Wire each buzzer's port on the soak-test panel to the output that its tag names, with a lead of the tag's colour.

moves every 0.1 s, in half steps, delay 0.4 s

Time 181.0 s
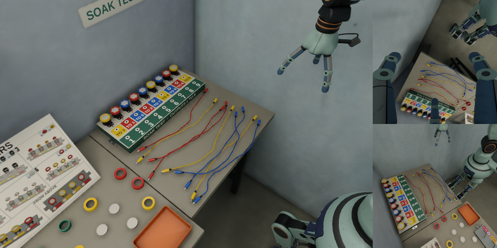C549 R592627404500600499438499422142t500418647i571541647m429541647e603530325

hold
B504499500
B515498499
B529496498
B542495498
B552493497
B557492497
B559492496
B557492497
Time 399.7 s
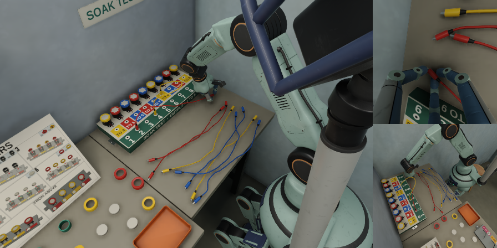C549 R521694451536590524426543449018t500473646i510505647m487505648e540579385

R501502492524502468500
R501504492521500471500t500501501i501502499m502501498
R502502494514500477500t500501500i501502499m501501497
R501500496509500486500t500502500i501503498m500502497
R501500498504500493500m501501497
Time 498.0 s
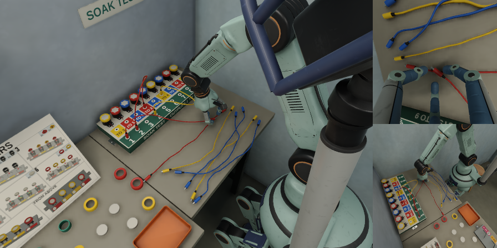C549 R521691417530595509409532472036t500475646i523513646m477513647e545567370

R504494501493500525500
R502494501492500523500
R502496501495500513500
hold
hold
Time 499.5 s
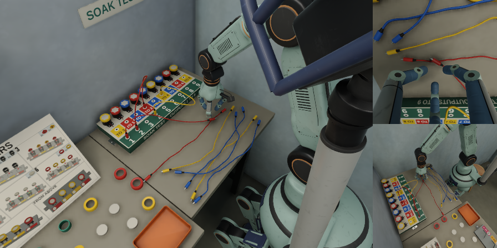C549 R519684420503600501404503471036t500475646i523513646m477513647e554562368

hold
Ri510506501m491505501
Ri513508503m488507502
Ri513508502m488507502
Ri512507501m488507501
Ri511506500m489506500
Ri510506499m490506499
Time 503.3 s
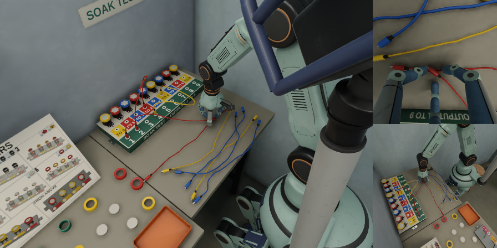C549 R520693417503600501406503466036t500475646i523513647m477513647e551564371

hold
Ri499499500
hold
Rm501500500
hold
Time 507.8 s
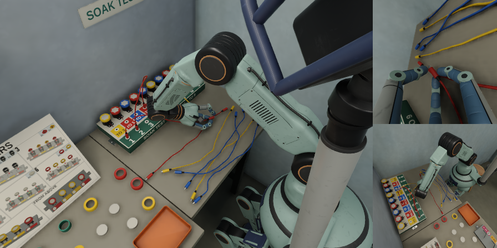C549 R518694417579555529449584481017t500475647i514506645m493507645e518591374

Rt500511500m492498504
Rt500510500m490498504
Rt500506500i497500499m496499502
Rt500506499i497500498m502501499
Rt500507498m505501498
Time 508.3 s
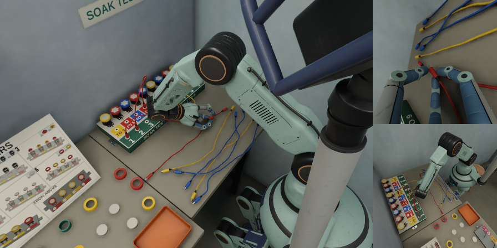C549 R518694417579555529449584481015t500479647i513506645m491506646e518591374

hold
Rt500503498m505501498
Rt500501498m506500497
Rt500498498m508500496
Rt500496499m508499496
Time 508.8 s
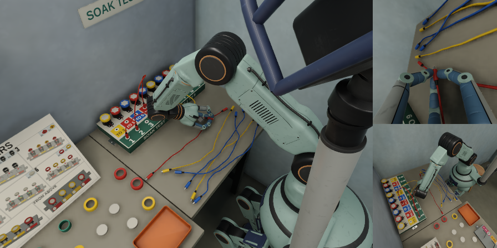C549 R518694417579555529449584481009t500489647i510508644m487506648e518591374

hold
Rt500499502m499499501
Rm498499502
Rt500503501i505503502m498500500
Rt500505500i505503503
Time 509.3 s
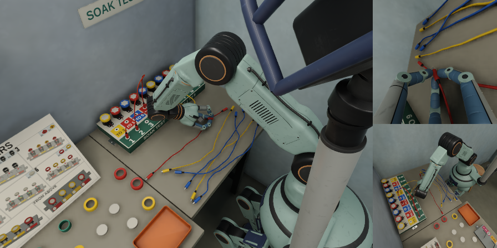C549 R518694417579555529449584481010t500486645i512507644m491506646e518591374

R500498500t500506500m501501499
R500494500t500505500
R500488500t500505500m500501500
R500482500t500503498i496497498m504498498
R500478500t500511494i485491492m514491492
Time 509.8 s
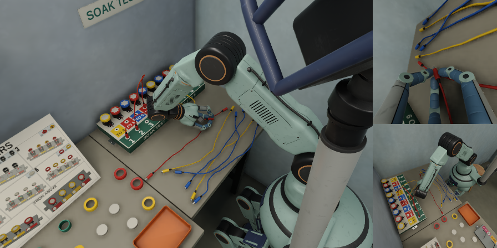C549 R518694417579555529449584481012t500489647i515509646m489506646e518591374

R500474500t500502500i496497500m503498500
R500472500m501499502
R500474500i501501503m501498502
R501480498i498499501m504497500
R500488500i496498500m505496499
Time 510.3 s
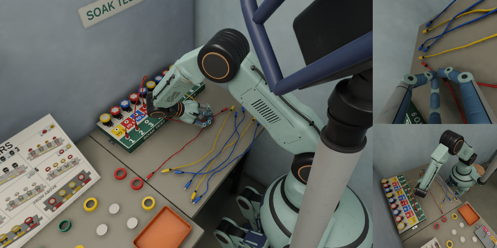C549 R518689417579555529449584481000t500496645i509506643m493505645e519588373

R500494500i496497500
Rt500506500i496497500m506496499
Ri495497500m507496499
Ri494497499
Rt500505498i493496499
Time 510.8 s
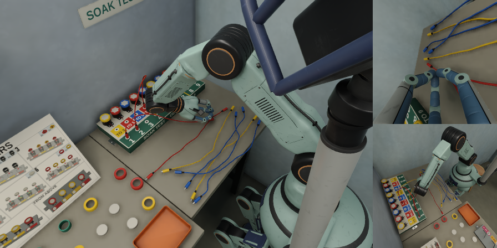C549 R518684417579555529449584481001t500494647i509505647m493505648e521585372

Rt500505497i492495498
Rt500513493i487492492m516490490
Rt500521487i477486483m526484481
Rt500524484i473484477m530482475
Rt500493499i506503500m494503500
Rm494502500
Rt500493499i506503500
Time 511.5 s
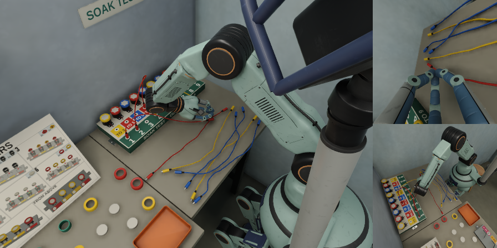C549 R518684417579555529449584481000t500495649i506504649m495504650e522585372

Rt500493499i506503500m494503500
Rt500493499i506503500m494503500
Rt500492499i506503500m494503500
Rt500490500i506504500m494503500
Ri506504499m494503499
Ri506504499m494503499
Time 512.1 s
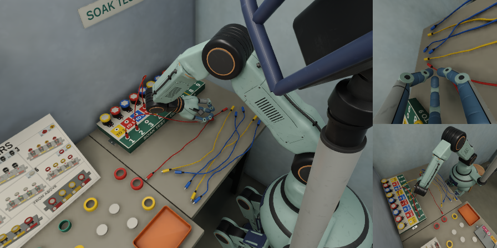C549 R518684417579555529449584481011t500487647i512507648m488507649e522585372

Rm494503499
Rm496503499
Rm498502499
Rm499501499
R500498500498500506500
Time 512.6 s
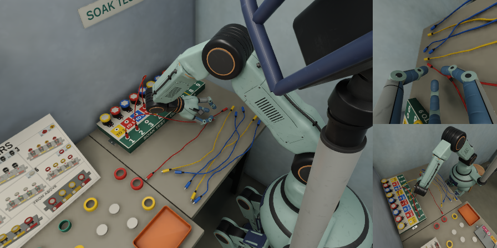C549 R518684417579555529449584481031t500476647i521512647m480511648e522585372

R501498503495500513500
R501498503492500523500
R501498504490500530500
R501498504486500533500
R501498504487500532500
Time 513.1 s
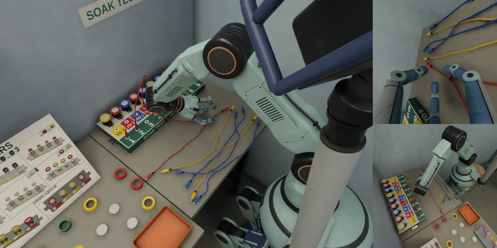C549 R518684417577557528446582480035t500475647i523513647m477513647e522584372

R500498506487500532500
R500498506488500534500
R500498506488498534500
R502498507486498533500
R499498508486500533500
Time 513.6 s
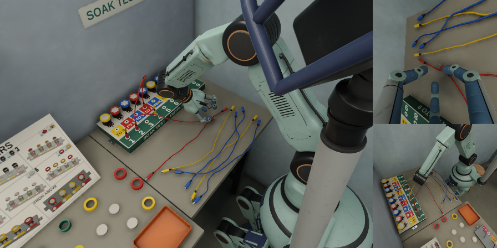C549 R518684418558579521426562473035t500475647i523513647m477513647e533574370

R499500508488500534500
R502500507489500532500
R502498507487500532500
R500500506488500530500
R501500504491500526500
